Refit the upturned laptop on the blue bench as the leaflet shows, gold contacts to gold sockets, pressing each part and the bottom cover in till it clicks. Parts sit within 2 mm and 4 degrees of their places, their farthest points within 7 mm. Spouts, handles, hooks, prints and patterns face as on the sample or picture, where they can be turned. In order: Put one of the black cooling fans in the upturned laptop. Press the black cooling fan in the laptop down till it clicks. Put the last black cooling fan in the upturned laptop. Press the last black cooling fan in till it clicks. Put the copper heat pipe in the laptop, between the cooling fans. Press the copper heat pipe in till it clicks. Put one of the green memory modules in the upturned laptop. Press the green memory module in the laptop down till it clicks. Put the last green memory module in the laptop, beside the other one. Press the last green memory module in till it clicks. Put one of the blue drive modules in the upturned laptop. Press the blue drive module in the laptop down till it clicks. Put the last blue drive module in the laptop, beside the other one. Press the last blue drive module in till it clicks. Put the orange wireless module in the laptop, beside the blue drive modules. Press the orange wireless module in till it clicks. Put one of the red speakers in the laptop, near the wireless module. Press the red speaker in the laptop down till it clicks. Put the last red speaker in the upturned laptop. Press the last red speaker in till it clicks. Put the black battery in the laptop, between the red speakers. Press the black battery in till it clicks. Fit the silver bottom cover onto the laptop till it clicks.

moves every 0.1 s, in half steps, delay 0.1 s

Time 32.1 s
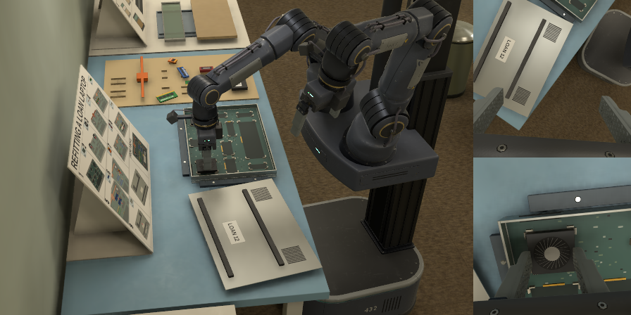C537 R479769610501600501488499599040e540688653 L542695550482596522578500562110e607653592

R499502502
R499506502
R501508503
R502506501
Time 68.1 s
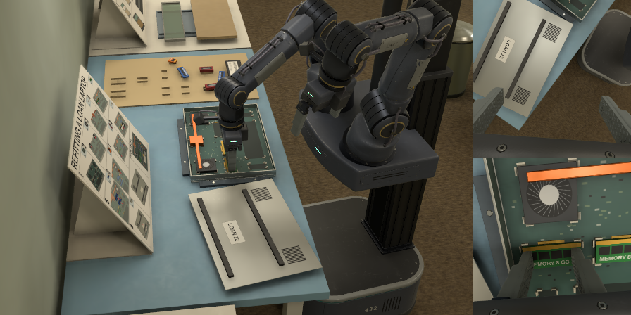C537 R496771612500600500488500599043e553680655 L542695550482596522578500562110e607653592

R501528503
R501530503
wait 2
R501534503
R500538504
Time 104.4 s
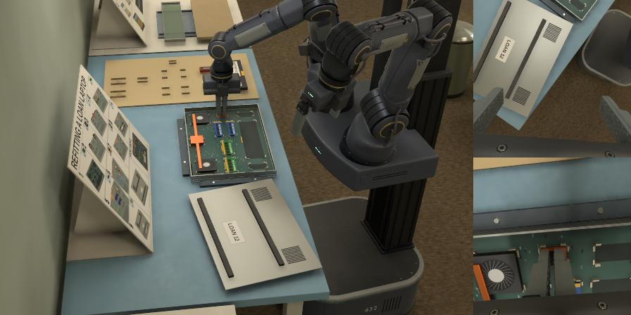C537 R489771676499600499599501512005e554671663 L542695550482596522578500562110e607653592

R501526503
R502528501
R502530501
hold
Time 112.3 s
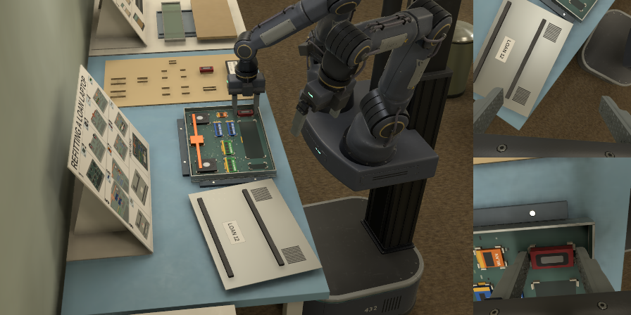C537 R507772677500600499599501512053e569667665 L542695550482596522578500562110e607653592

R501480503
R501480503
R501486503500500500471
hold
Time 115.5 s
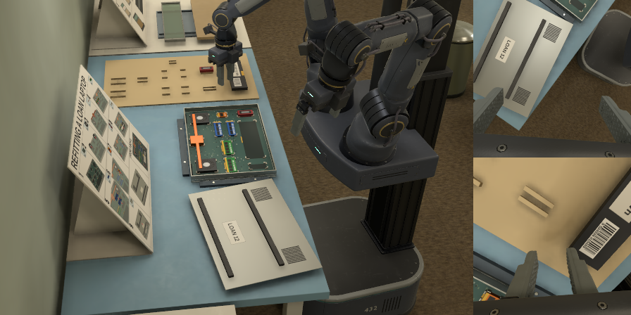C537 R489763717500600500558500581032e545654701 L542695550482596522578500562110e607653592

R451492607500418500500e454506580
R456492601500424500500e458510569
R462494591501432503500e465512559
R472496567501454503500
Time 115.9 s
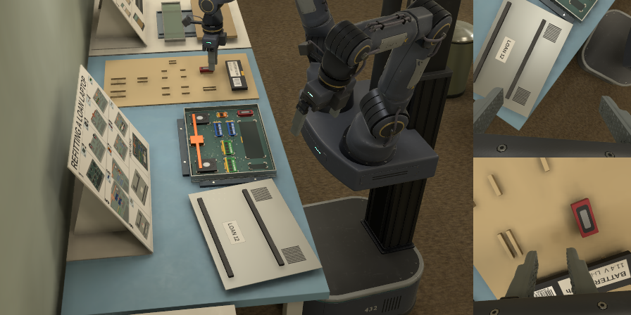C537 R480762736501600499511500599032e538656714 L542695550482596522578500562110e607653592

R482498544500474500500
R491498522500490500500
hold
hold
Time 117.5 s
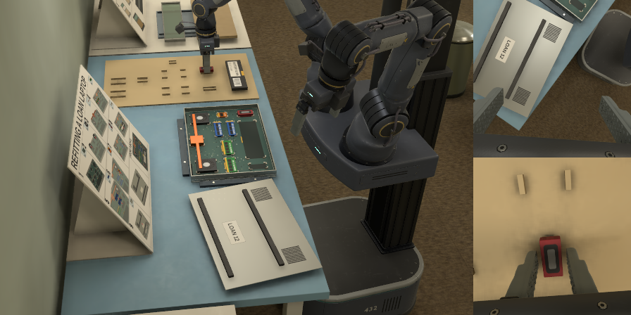C537 R475771746500600500488500599032e527661719 L542695550482596522578500562110e607653592

R502498501502500501468
hold
R502500501
hold
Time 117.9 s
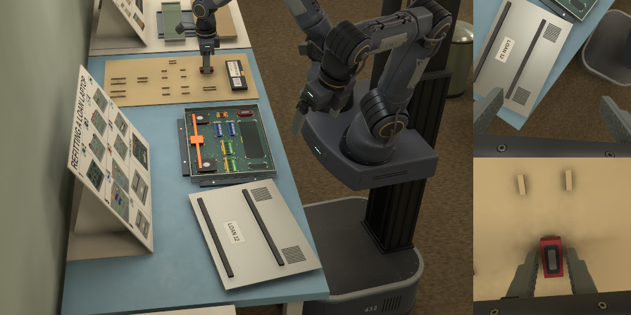C537 R475772746500600501488499599025e527661719 L542695550482596522578500562110e607653592

hold
hold
R505480489
R510462472500496500500
R521462435500484500500
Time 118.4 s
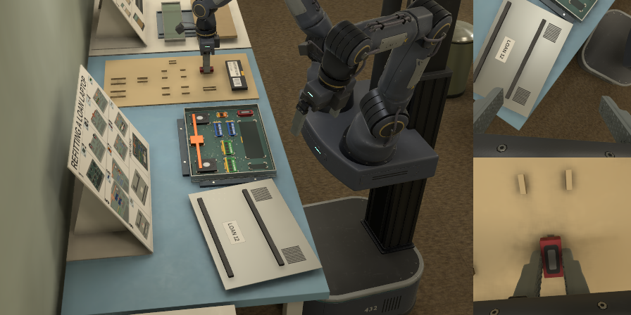C537 R475769745500600501488499599022e531659718 L542695550482596522578500562110e607653592

R531478400498472499500
R537492379498450499500e546480473
R537498379500432500500
R539500375500414500500
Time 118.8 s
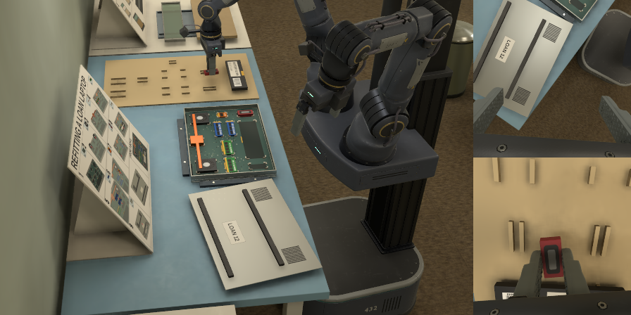C537 R480765727500600500468500595022e539655715 L542695550482596522578500562110e607653592

R538498377499406497500
R539498375498402499500
R538500377498402499500
R538500377498400499500e504500474
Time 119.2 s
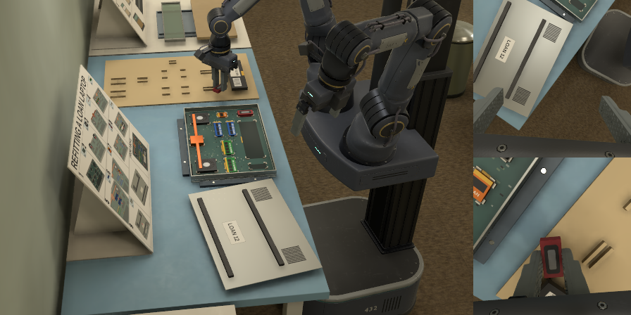C537 R488765701500600500416500555022e544653712 L542695550482596522578500562110e607653592

R537498379498404499500e499504465
R539498375498402499500
R539498375498400499500
R538500377498400499500
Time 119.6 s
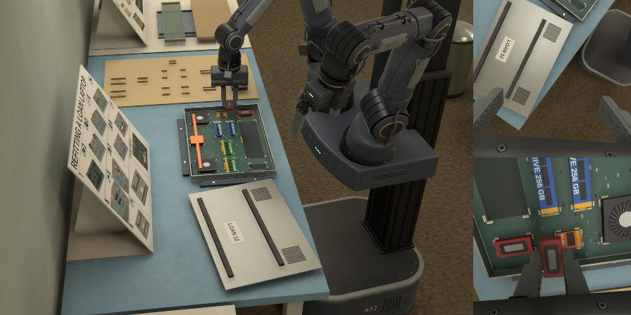C537 R496765675501600500401501487022e545654706 L542695550482596522578500562110e607653592

R538500377498400499500
R538500377498402499500e485520448
R537498379496404498500e484522444
R539498375496402500500
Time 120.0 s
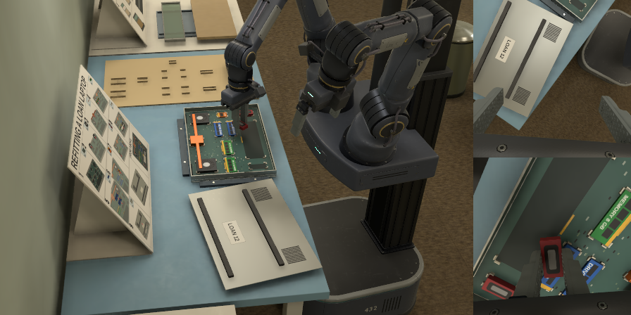C537 R504765649501600501435501424022e541657696 L542695550482596522578500562110e607653592

R537498379497408501500
R537502385498424499500
R533504395498440499500
R523508423498464499500
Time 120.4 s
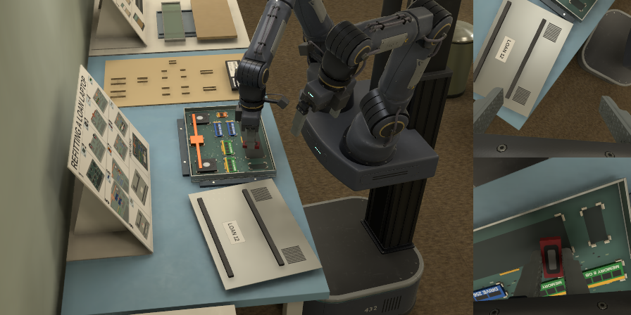C537 R512765623501600501494501400022e538664683 L542695550482596522578500562110e607653592

R515512452497482501500
R507508479497494501500
R502502494
hold
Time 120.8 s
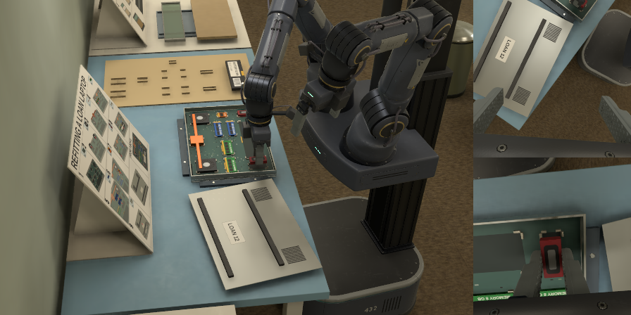C537 R515768611501600500512500401022e537669675 L542695550482596522578500562110e607653592

hold
R501506503
R499514502499500502500
R499518502
R501514503
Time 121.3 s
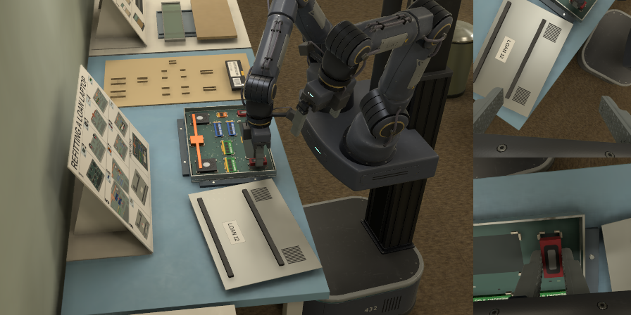C537 R515769611501600500512499401022e537669675 L542695550482596522578500562110e607653592

R501508503
R501504503500500500510
R501502503500500500507
hold
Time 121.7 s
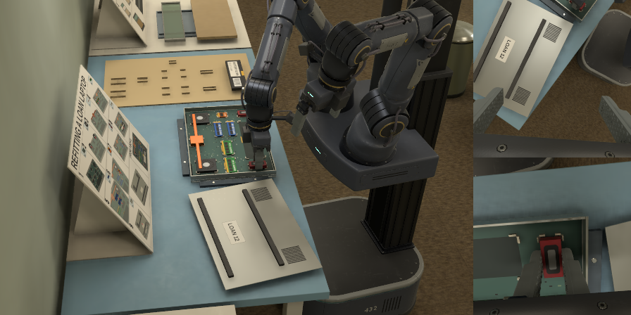C537 R515772611500600499512499401022e536670674 L542695550482596522578500562110e607653592

hold
hold
hold
R502496501
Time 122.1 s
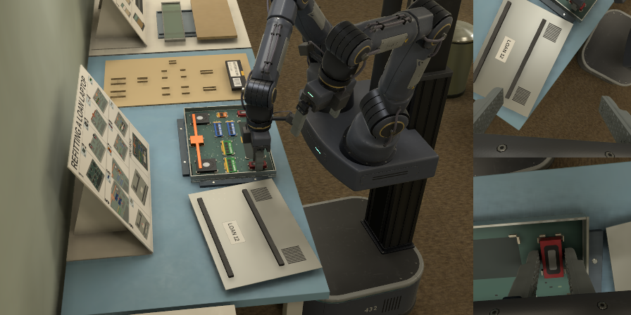C537 R515772611500600499512499401029e536670674 L542695550482596522578500562110e607653592

R502488501e510496498
R502480501
R501480503
R501486503500500500471
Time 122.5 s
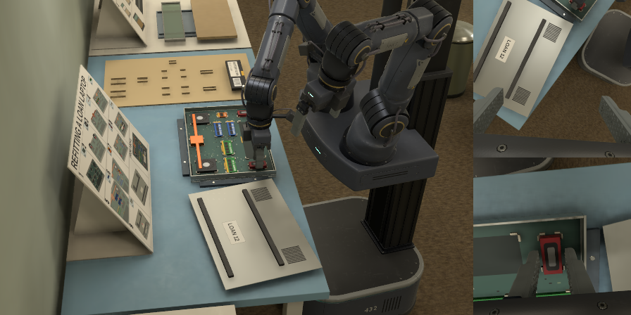C537 R515769611500600499512499401029e538669674 L542695550482596522578500562110e607653592

hold
R500498500
R500502500
R501506503
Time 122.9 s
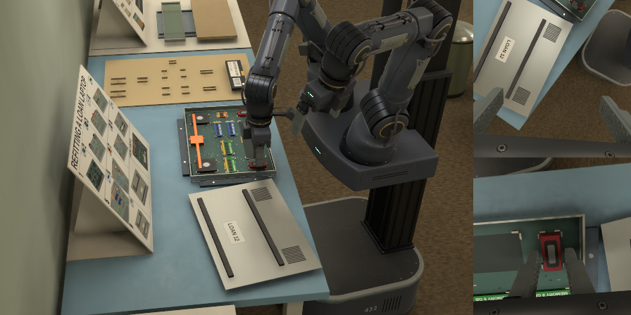C537 R515768611500600500512499401022e538669674 L542695550482596522578500562110e607653592

R501508503
R501508503
R501506503
R501504503
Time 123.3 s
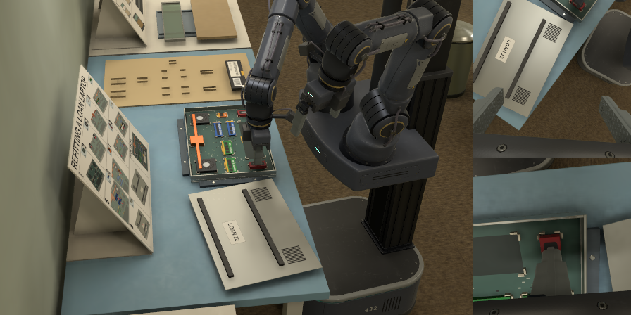C537 R515770611500600499512499401000e537669674 L542695550482596522578500562110e607653592

R501504503502500501500
hold
hold
R501510503
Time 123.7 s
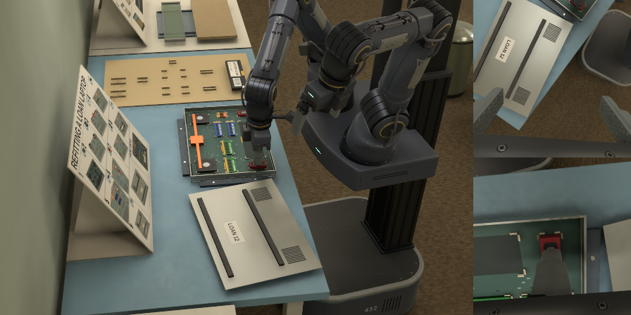C537 R515770611500600500512500401000e537670673 L542695550482596522578500562110e607653592

R501516503
R501522503
R501528503
R501530503
hold
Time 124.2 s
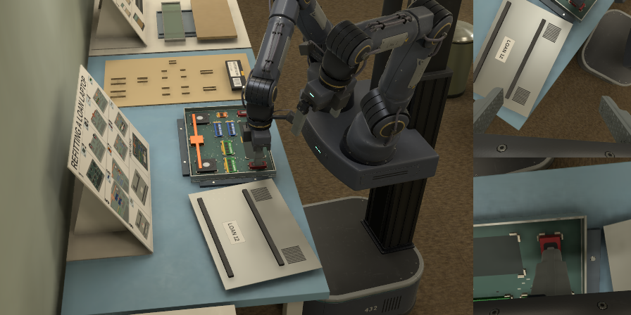C537 R515770611500600500512500401000e537670673 L542695550482596522578500562110e607653592

R501532503
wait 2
R501506507
R499482517500502500540
R495468559500506500540
R490466602498514499540
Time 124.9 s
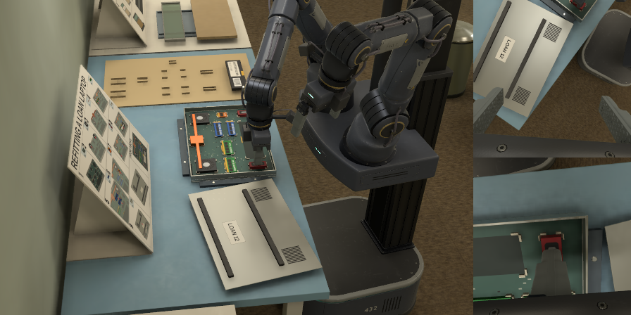C537 R515770612500600501512501401000e537669674 L542696550482596522578500562110e607653592

R486480628500526500540
R485490630499536502540e520458582
R487494631499546502530
R485496635500554500500
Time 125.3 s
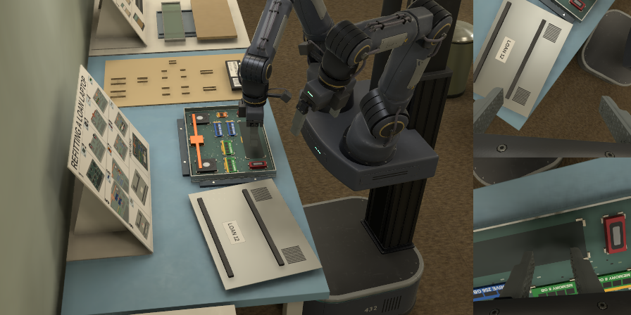C537 R512765639499600500491499400055e541657697 L542695550482596522578500562110e607653592

R486496633502556501500
R487496631502556501500
R487496631501556503500
R483496634499556502500e532486574
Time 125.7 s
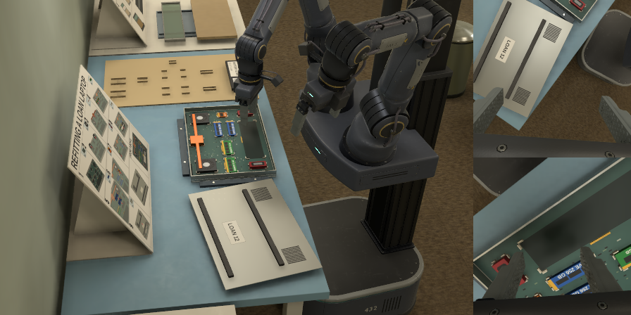C537 R509764662499600500457499410063e545653710 L542695550482596522578500562110e607653592

R485496630500554500500
R484496632500556500500
R484498632502556501500
R485496630501556503500
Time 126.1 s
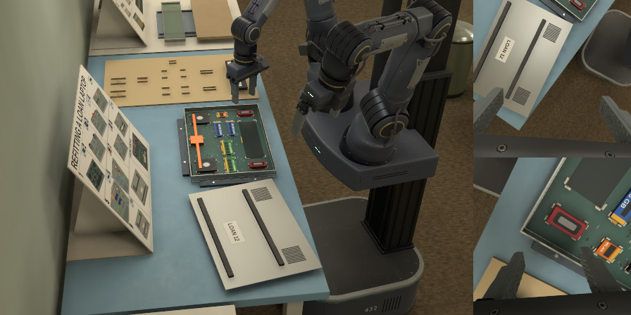C537 R505764694498600499421498439063e553651729 L542695550482596522578500562110e607653592

R485496630501554503500
R486496633499554502500
R485496626500546500500
R486496613502536501500
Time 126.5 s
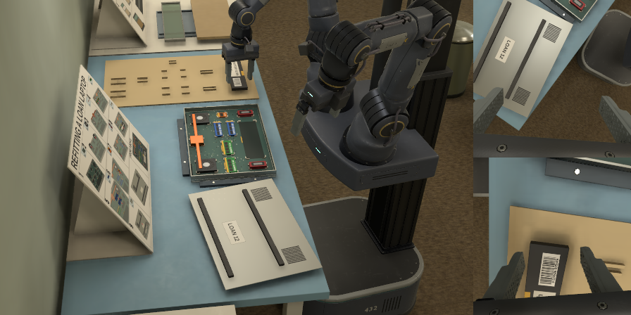C537 R503763717497600499405497469063e558652739 L542695550482596522578500562110e607653592

R488496590502524501500
R494498560502512501500
R497498529
R498498510
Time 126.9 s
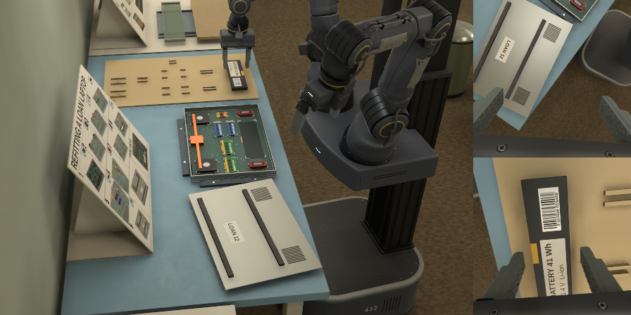C537 R500763736497600500401497488063e561653742 L542695550482596522578500562110e607653592

hold
R500500500500500500500
hold
hold
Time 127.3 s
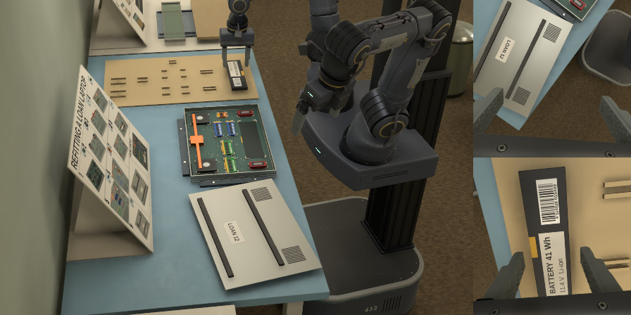C537 R500763737497600500401497488063e561653742 L542695550482596522578500562110e607653592

hold
hold
hold
R503498499
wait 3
R502518501499500497500
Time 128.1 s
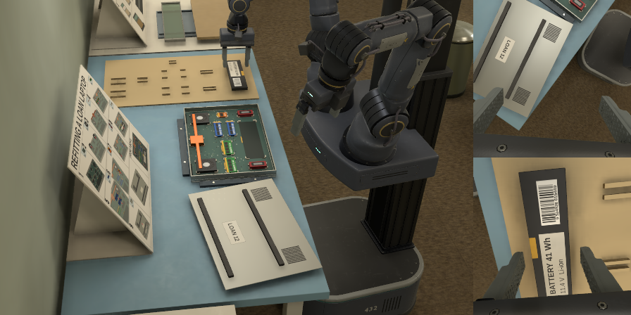C537 R500763737497600500401497488063e561653742 L542695550482596522578500562110e607653592

R504536500500500496500
R504542500
R504534502
R504522502
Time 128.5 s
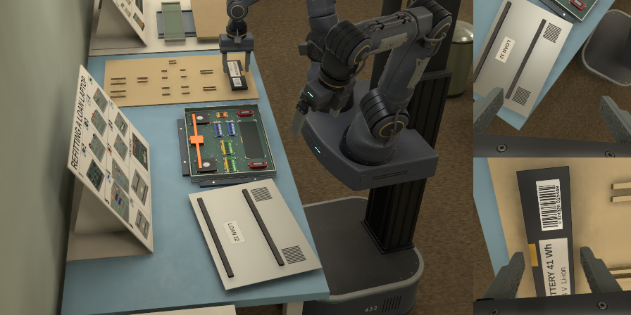C537 R500769737499600500401500488063e554653738 L542695550482596522578500562110e607653592

R502510501
R500502500
hold
hold
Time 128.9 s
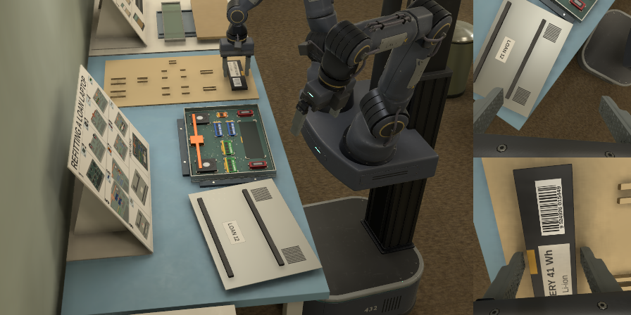C537 R501772737499600500401499488063e551653736 L542695550482596522578500562110e607653592

R502498501500500500460
R502500501500500500460
R502500501500500500460
hold
R502498501500500500460
R502498501500500500490
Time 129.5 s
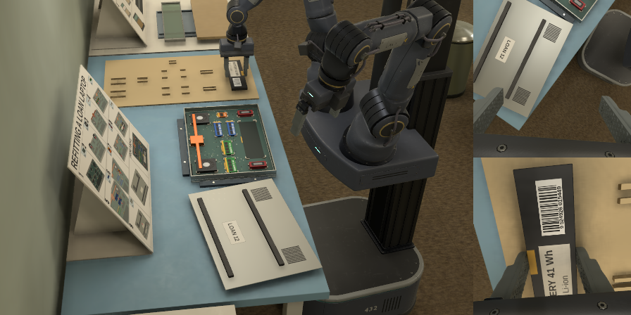C537 R501772737500600500401500488053e551653736 L542695550482596522578500562110e607653592

R502498501500500500490
R502498501500500500490
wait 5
R502480490
R504462474500502500500
R507464451500514500500
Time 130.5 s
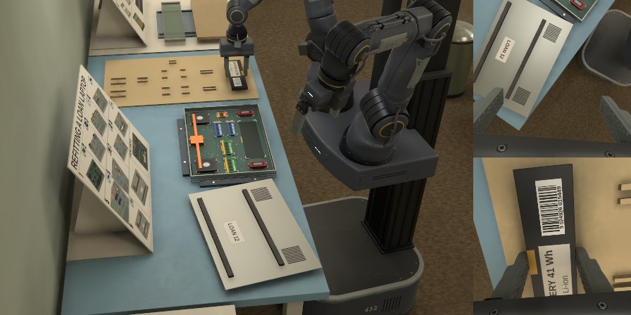C537 R501771736500600500401500488053e552653737 L542695550482596522578500562110e607653592

R509478430498528499500
R510490420498550499500e500496478
R511496416498570499500
R512498418500586500500
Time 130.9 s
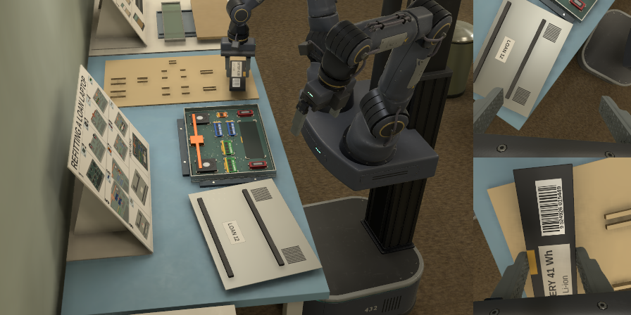C537 R502766723500600500400500508053e556652737 L542695550482596522578500562110e607653592

R511498420500596500500
R511498420500600500500
R511498420497600501500e496494436
R510498420497600501500e502494427
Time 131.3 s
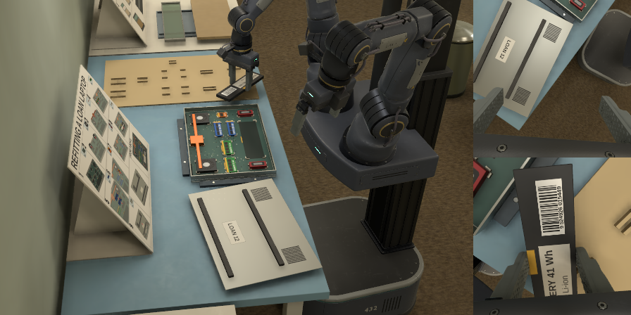C537 R504766706500600501426500568053e554651727 L542695550482596522578500562110e607653592

R510498420498600499500
R510498420498600499500
R511498420498600499500
R511498422500600500500
